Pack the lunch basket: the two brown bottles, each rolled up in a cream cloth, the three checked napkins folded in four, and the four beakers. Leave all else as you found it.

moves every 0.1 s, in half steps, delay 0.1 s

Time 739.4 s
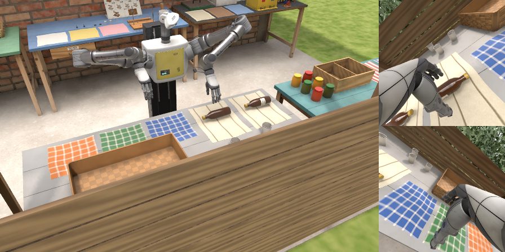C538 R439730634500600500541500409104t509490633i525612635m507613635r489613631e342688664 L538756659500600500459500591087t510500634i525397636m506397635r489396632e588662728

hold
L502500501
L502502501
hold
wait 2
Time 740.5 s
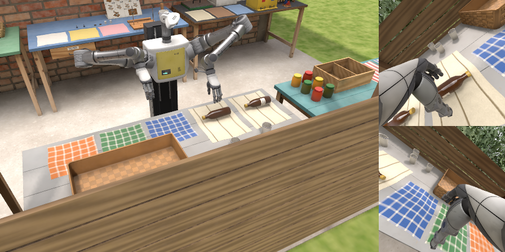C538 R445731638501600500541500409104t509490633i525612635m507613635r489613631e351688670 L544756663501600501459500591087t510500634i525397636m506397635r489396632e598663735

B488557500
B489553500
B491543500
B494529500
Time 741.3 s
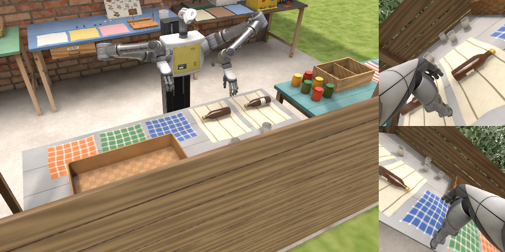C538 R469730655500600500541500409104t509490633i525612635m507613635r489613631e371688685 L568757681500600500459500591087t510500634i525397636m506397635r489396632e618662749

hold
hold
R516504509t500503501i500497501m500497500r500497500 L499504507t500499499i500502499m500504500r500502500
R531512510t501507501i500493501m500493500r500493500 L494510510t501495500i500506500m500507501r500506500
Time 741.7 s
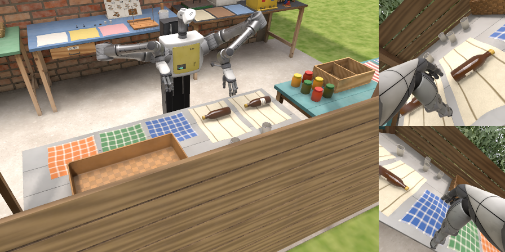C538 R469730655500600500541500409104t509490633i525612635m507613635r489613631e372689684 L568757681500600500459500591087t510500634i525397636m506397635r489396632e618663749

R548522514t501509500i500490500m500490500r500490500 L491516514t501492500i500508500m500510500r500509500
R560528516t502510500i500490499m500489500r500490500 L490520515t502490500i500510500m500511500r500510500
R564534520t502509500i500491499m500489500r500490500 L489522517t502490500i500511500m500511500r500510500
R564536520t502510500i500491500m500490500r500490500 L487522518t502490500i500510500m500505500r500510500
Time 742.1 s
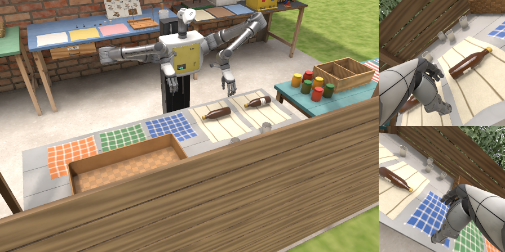C538 R479735658500600500541500409082t511501634i525599635m506600635r489601631e384691672 L566760683500600500459500591066t512491634i525408635m506410635r489407632e617664747

R560540519t502510500i500490500m500490500r500489500 L489522517t501497500i500505500m500505500r500505500
R558542518t502510500i500490500m500489500r500489500 L490524515t500497500i500503500r500504500
R555544518t501509500i500495500m500495500r500495500 L493526515t500499500i500502500m500501500
R554546517t501503500i500495500m500495500r500495500 L494526513t501488499i499508499m500503499
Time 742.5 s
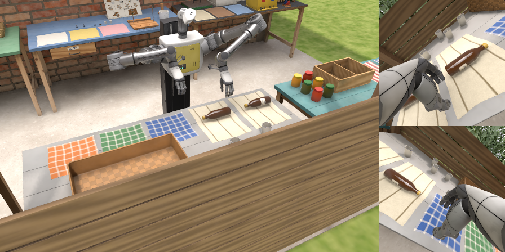C538 R491744661500600500541500409057t513514634i525587635m506587635r489587631e399695660 L564765686500600500459500591053t513485634i525415635m506416635r489415632e616666743

R552550515t500503500e572524461 L492528512499500502500t500498500i500501500m500501500
R550552516t500506500i500495500m500497500 L494528510
R548554514t500499500i500499500m500499500 L496528507
R547556513t500499500 L498528506
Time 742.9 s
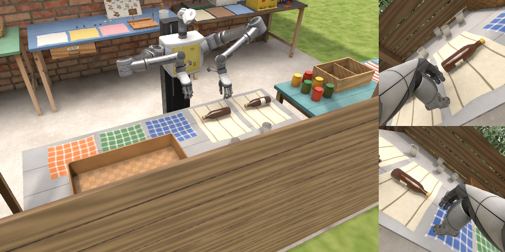C538 R502755664500600500541500409047t513519634i525582635m506584635r489584631e413701652 L563771688499600500459500591048t513481634i525417635m506417635r489415632e616670739

R545558512t500498500 L497528503i500499500e491516477
R541558511 L499530504
R533560510 L499528504
R528564508 L500528503
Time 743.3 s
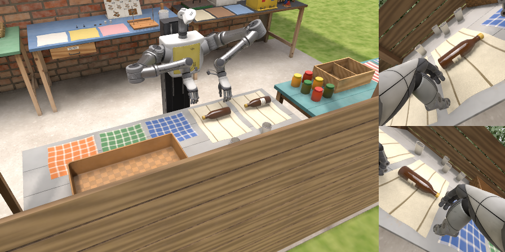C538 R511767666500600500541500409050t513517634i525583635m506583635r489584631e425709648 L562778688499600500459500591049t513482634i525416635m506417635r489416632e616673735

R516568506 L499528502
R505570504 L499528502
R499558502 L497522503
R499538502 L497516503
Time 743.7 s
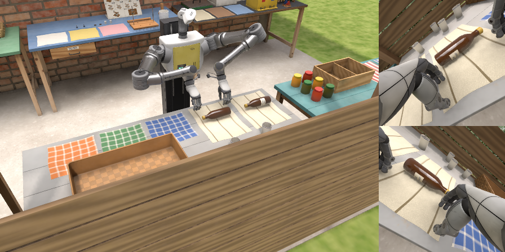C538 R514782667500600500541500409050t513517634i525583635m506583635r489584631e429719647 L562784688499600500459500591049t513482634i525416635m506417635r489416632e616678732

R499518502
hold
hold
hold
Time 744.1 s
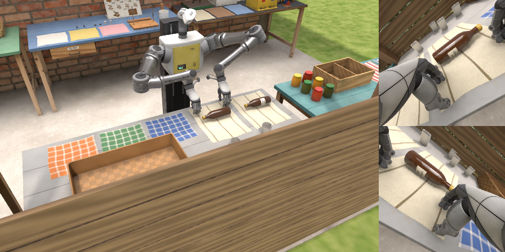C538 R514785667500600500541500409050t513517634i525583635m506583635r489584631e429720647 L562785688499600500459500591049t513482634i525416635m506417635r489416632e615679731

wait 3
L499498502
hold
hold
L499500502
R500500503 L499502502
R500502503 L499504502
L499504502
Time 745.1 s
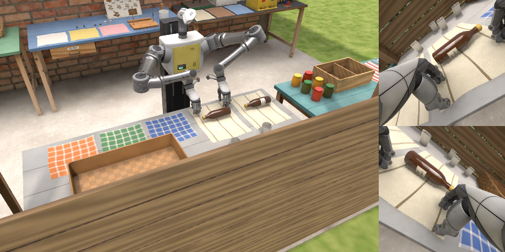C538 R514785667500600500541500409050t513517634i525583635m506583635r489584631e429721647 L562786688499600500459500591049t513482634i525416635m506417635r489416632e615679731

R499500502 L499504502
R499500502 L499504502
R499502502 L502504501
L502504501
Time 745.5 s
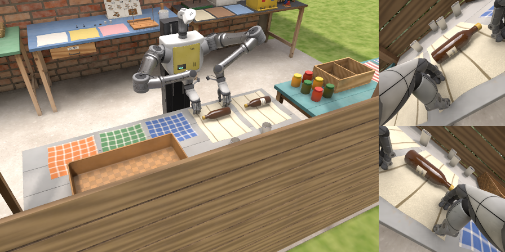C538 R514786667500600500541500409050t513517634i525583635m506583635r489584631e429721647 L562787688499600500459500591049t513482634i525416635m506417635r489416632e615680730

L500506503m500499500
L500504503
R502502501
hold
R499500502 Lm500499501
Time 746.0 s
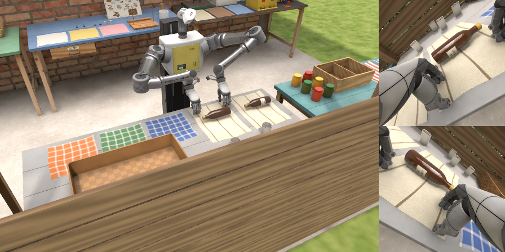C538 R514786667500600500541500409050t513517634i525583635m506583635r489584631e429721647 L562787688499600500459500591049t513482634i525416635m506417635r489416632e615680730

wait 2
Lm500498501
hold
R502500501
R502502501
hold
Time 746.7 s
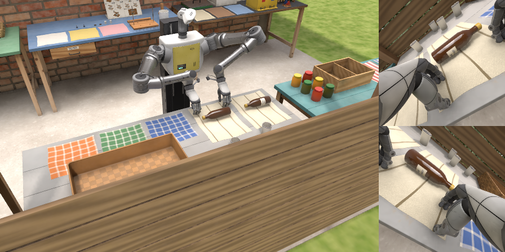C538 R514787667500600500541500409050t513517634i525583635m506583635r489584631e429721647 L562787688500600499459500591049t513482634i525416635m506417635r489416632e615680730

R499502502t500501500
hold
Lm500497501
hold
Rm500501500
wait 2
R500502500t501504500i500497500m500497500r500496500 L500504500t501497500i500503500m500502501r499504500
R501502498t501505500i500495500m500495500r500495500 L501504498t501495500i500505500m500504500r499506500
R503502497r500495500 L503504497i500505500m500505500r500506500
R503504497t501505500i500495500m500495500r500495500 L503504497t501496500i500505500m500505500r500506500
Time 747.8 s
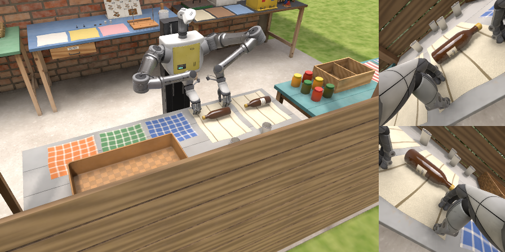C538 R514787666500600500541500409043t514520634i525580635m506580635r489579631e429721647 L562787688500600500459500591043t514479634i525420635m506420635r488421632e615680730

R501502496i500495500m500496500r500495500 L503504497t501496500i500505500m500504500r500506500
R500502497t501504500m500496500r500495500 L503504497i500505500m500504500r500506500
R501502496t501505500i500495500m500496500r500495500 L503504497t501496500i500505500m500504500r500506500
R501502496t501505500i500495500m500496500r500495500 L503504497t501496500i500505500m500504500r500506500
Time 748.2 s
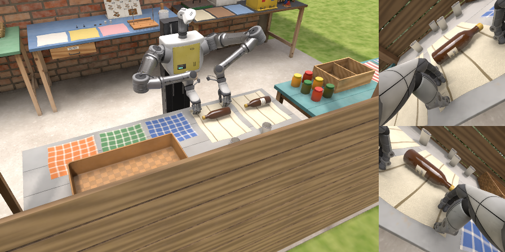C538 R515787665500600500541500409035t514523634i525575635m506575635r489573631e429721647 L563787686499600500459500591036t514477634i525424636m506425635r489428632e616680730

R501504496t501505500i500495500m500496500r500495500 L501504498t501496500i500505500m500504500r500506500
R501502498t501505500i500495500m500496500r500495500 L501504498t501495500i500506500m500504500r500506500
R501502498t501505500i500495500m500496500r500495500 L501504498t501495500i500506500m500504500r500506499
R501504496t501505500i500494500m500496500r500495500 L503506497t501495500i500506500m500504500r500506499
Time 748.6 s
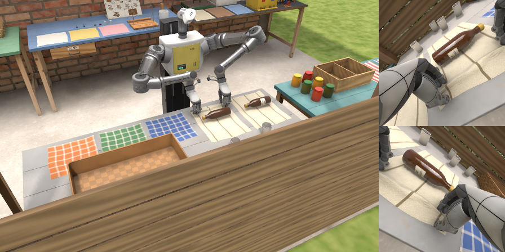C538 R515787664500600500541500409025t515528634i525570636m506569635r489567631e428721647 L563787685499600499459500591026t515472634i525430636m506430635r489436632e616680730

R501504496t501505500i500494500m500496500r500495500 L503506497t501495500i500507499m500504500r500506500
R501502496t501505500i500494500m500496500r500495500 L501504498t501495500i500507499m500504500
R503504497t501506500i500493500m500495500r500495500 L501504498t501495500i500506500m500504500r500505500
R503504497t501506500i500493499m500495500r500495500 L503506497t501494500i500505500m500504500r500506500
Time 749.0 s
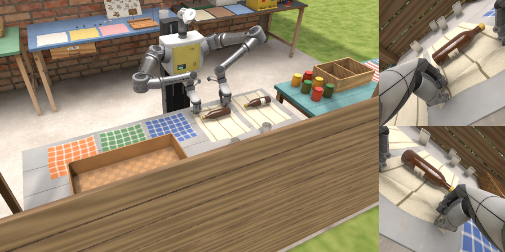C538 R515786663500600500541500409014t516534635i525563636m506564635r489560632e428721647 L563787685499600500459500591016t515468634i525437635m506435635r489443632e616680731

R501504498t501506500i500493499m500495500r500494500 L504506495t501494500i500505500m500504500r500506500
R501504496t501506500i500493500m500495500r500494500 L504504495t501496500i500506500m500504500
Rt501506500m500495500r500494500 Lt500499499i499506499m500505500
Rt501506500i499494499m500495500 Li499507499m500505500
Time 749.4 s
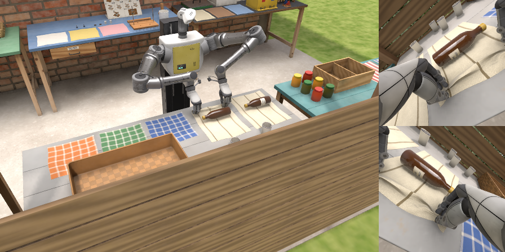C538 R516786662500600500541500409002t516539635i525555636m506558635r489553632e428721647 L564787684499600500459500591009t516466635i526442636m506440635r489448632e616680731

Rt500503499m500495500 Li499507499m500505500
Rm500494500 Lm500505500
Rt501511497i499495498m500497498 Lm500505500
Rt503525491i497489495m500495496 Lm500505500
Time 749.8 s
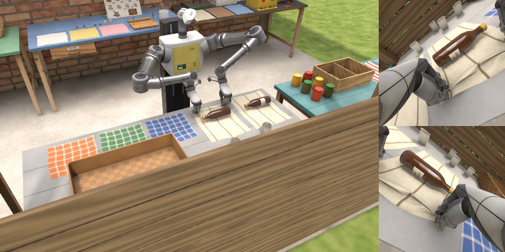C538 R516786662500600500541500409000t516537635i525554636m506555636r489551632e428721647 L564787683499600500459500591004t516467634i525449635m507446635r489448632e616680731

Rt505537484i495482492m499492494 L499506502t501485496i498506497m500503498
Rt505539481i494479490m499489494 Lt503472490i497513494m499506496
Rt505539481 Lt504463485i495518491m499508495
Rt505539481 Lt504465485
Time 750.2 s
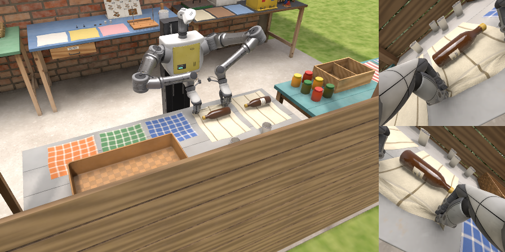C538 R516786662500600500541500409000t517540635i525554636m506556635r489551632e428721647 L564787683499600500459500591000t516463634i520449635m506446635r489448632e616681730

Rt505539481 Lt504466485i499520490
Rt505539481 Lt504467485m499510495
Rt505539481 Lt504467485i494519490
R500498500t505539481 L500498503t504467485m500510495
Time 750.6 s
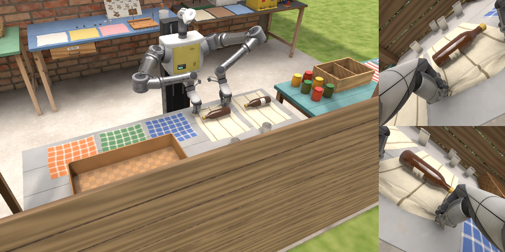C538 R516786662500600500541500409000t517540635i525554636m507556636r489551632e428721647 L564787683499600500459500591000t517460633i525448635m504448634r489448632e616681730

R501488498t505539481 L502488501t504467484
R504474495499498502500t505539481 L501474498500500497500t504468485
R504460493t505538482 L501462496t504468485m499511495
R506454487502500501500t505538482 L503454490501500498500t504468485
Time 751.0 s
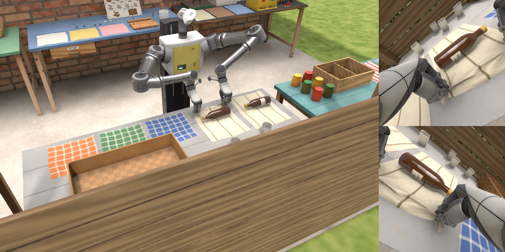C538 R517782661500600500542500409000t517541635i526555636m507557636r489551632e428718647 L564782683500600500459500591000t517459633i526448635m508448635r489449632e616677732

R509456484504500501500t505537482 L509454484503500503500t504468484
R511458478506500502500t505537481 L511456478506498502500t504468484i493519490
R511460475507500504500t505537481 L511460475507498504500t504468484
R513462472507500504500t505537481 L512462471507500504500t504468484
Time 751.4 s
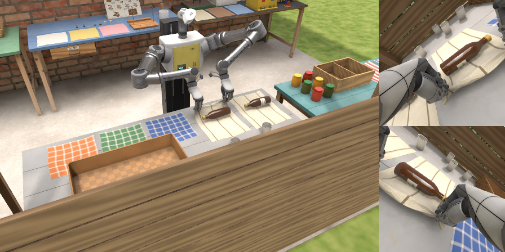C538 R519773656498600504541504409000t517542635i526556636m506557636r489551632e428712648 L566774678499600504458496591000t517459633i526448635m508448635r489449632e616672737

R516466469507500504500t505537481 L514466468509502505500t504468485
R516470466507500504500t505536481 L518470466509500505500t504468485e501492508
R517474462507500504500t505536481 L518474463509500505500t504468485
R516480466507500504500t505536482 L516480466507500504500t504468485
